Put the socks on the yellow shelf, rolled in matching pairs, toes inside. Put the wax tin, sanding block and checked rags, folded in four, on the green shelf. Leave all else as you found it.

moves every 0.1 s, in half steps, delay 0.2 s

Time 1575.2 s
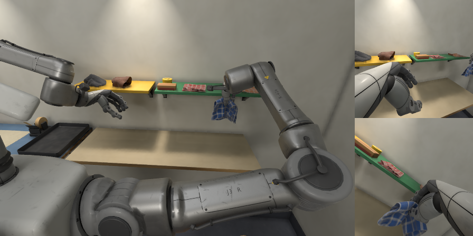C525 R555566438511591539517459590000t518546633i526561636m506561636r489554632e566563318 L444571421565575514493524403041t514478634i525420635m507420635r489420631e330508391

R496452497t501513495e498454500 L496454497e502460502
R496456497t501513495e498454500 L498456498e504460503
R496456497t501513495e500456500 L498456498e504460503
R496458497t501513495e500458500 L498460498e504460503
R498458498t501513495e500458500 L496458499e502460502
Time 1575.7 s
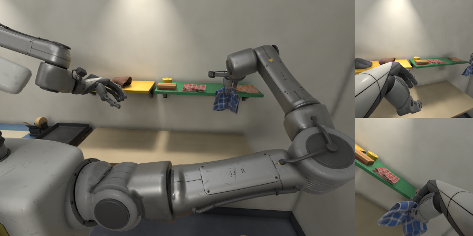C525 R555554438511591539517459590000t518546633i526561636m506561636r489554632e566549318 L444559420565575514493524403041t514478634i525420635m507420635r489420631e330495391

R498458498t501513495e500456500 L496458497e504460503
R496454497t501513495e500454500 L496456497e504460503
R497454495t501513495e500454500 L498458498e504460503
R497456495t501513495e500456500 L498458498e504460503
R496456497t501513495e500456500 L496456497e502460502
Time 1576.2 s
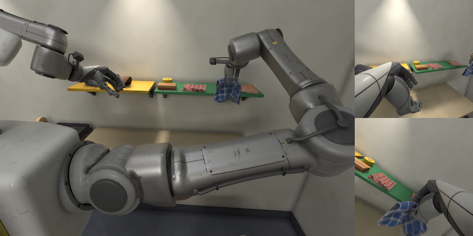C525 R555543438511591539517459590000t518546633i526561636m506561636r489554632e566538318 L444548421565575514493524403041t514478634i525420635m507420635r489420631e330483391

R496456497t501513495e500454502 L496456497e502460502
R496458497t501513495e500456500 L496460497e503460505
R496466497t501513495e500460498 L498466498e507462508
R498474498t501513495e500470498 L498476498e507470508
R498484498t501513495e500482500 L498486498e505484505
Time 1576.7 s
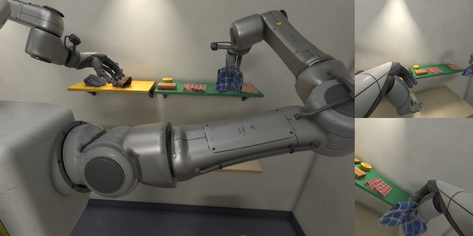C525 R555532438511591539517459590000t518546633i526561636m506561636r489554632e566528318 L444537421565575514493524403041t514478634i525420635m507420635r489420631e330472392

Rt501513495
Rt501513495
Rt501513495
Rt501513495
Rt501513495 L496496497
Rt501513495 B502500500
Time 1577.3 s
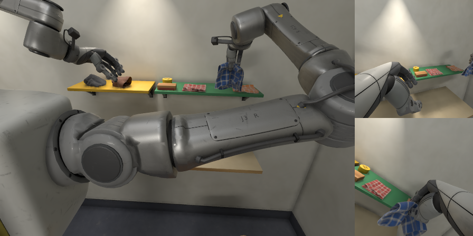C525 R555530438511591539517459590000t518546633i526561636m506561636r489554632e566526318 L444535421565575514493524403041t514478634i525420635m507420635r489420631e330470392

Rt501513495 B511500500
Rt501513495 B524500500
Rt501513495 B536499500
Rt501513495 B542499500
Rt501513495 B543499499
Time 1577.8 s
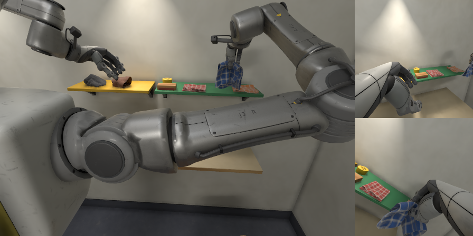C525 R555529445511591540517459589000t518546633i526561636m506561636r489554632e566525327 L445534428565574515493525403041t514478634i525420635m507420635r489420631e331471401

Rt501513495 B537499499
Rt501513495 B526499500
Rt501513495 B512500500
Rt501513495
Rt501513495
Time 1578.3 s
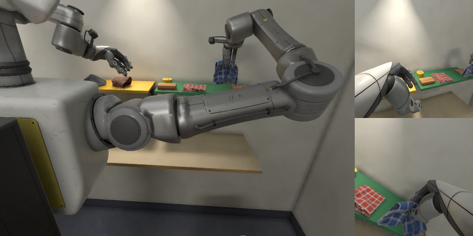C525 R557531464511592539518460590000t518546633i526561636m506561636r489554632e568526342 L447535447565575514493524403041t514478634i525420635m507420635r489420631e332470416

Rt501513495
Rt501513495
Rt501513495
Rt501513495
Rt501513495
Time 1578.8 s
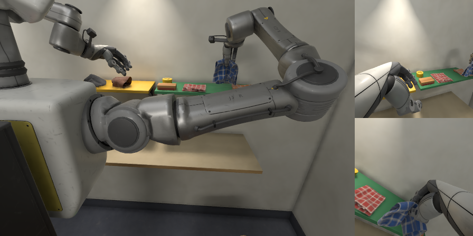C525 R557530463511591539518460590000t518546633i526561636m506561636r489554632e568525343 L446535446565575514493524403041t514478634i525420635m507420635r489420631e332470417

Rt501513495
Rt501513495
Rt501513495
Rt501513495
Rt501513495
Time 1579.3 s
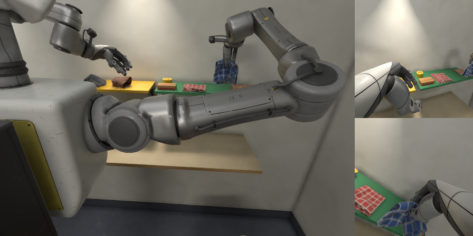C525 R557530462511591539518459590000t518546633i526561636m506561636r489554632e568526343 L446535445565575514493524403041t514478634i525420635m507420635r489420631e332470417

Rt501513495
Rt501513495
R497500495t501513495
R497512495t501513495
R497524495t501513495
